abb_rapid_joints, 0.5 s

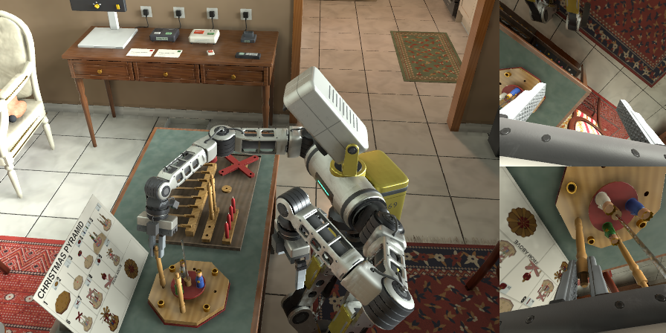R joints 94 21 -97 59 103 -68 -21, 612 -90 985, 19 29 -94, -85 53 0, 16. L joints 117 60 -80 122 -60 110 -112, 311 230 1150, 0 0 -100, 0 100 0, 110. Torso joints 421. Base. Camera 657 1003 2097, -24 -76 -60, -95 32 -2
T_ROB_R: MoveAbsJ [94.1,21.1,-97.0,59.2,103.2,-68.5,-21.4], vmax, fine, tool0;
T_ROB_R: g_MoveTo 16.4;
T_ROB_L: MoveAbsJ [116.7,60.4,-80.1,121.9,-59.7,109.9,-111.9], vmax, fine, tool0;
T_ROB_L: g_MoveTo 110.0;
Set_torso [420.6];
Set_base [0.0,0.0,0.0];

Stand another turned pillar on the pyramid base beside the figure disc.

T_ROB_R: MoveAbsJ [92.5,21.0,-97.1,59.1,102.3,-67.1,-21.6], vmax, fine, tool0;
T_ROB_R: g_MoveTo 0.4;
T_ROB_L: MoveAbsJ [116.8,60.4,-80.1,121.9,-59.7,109.9,-111.9], vmax, fine, tool0;
Set_base [-0.2,0.0,0.0];
